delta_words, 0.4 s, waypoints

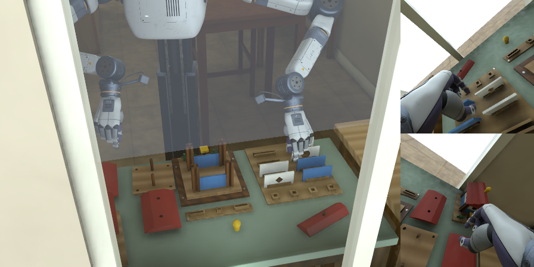R -287 865 1203, 0 100 0, -7 0 -100, 11, tips 15 28 125, 15 65 125, 6 43 74, -10 40 66, -21 39 59. L 258 963 1239, 1 100 -1, -17 1 99, 17, tips 16 -24 124, 15 -69 125, 6 -44 75, -10 -40 66, -21 -39 59. Base. Camera 1066, -2 57 82, 100 4 0

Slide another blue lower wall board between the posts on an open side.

R right 0 close 1t500500500i500500500m500500500r500500500l500500499 L right 65 down 27 near 11 tipleft 1 close 1t500500500i500500501m500500500r500500501l501500500 B500500500
